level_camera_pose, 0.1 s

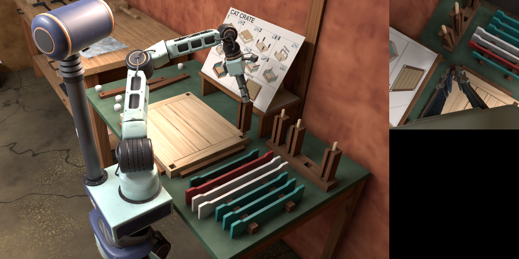R 217 747 1274, 33 94 -8, -20 -2 -98, 12. Base. Camera 1001, 0 58 81, 100 0 0
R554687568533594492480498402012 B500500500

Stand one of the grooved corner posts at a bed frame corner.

R554689569533594492480499402000
